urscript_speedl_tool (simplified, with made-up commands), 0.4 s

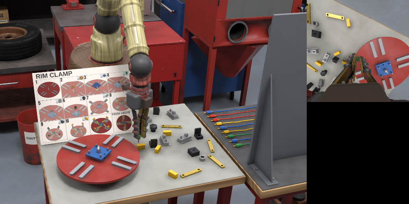R -15 895 1432, 1 100 0, -70 0 -71, 11. Base. Camera 1041, 2 47 88, 100 -4 0

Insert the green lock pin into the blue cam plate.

speedl(in_tool([-0.109, 0.224, -0.006, 0.01, 0.00, -0.36]), a=5)
rq_move(254)
set_base([0.000, 0.000, 0.000])
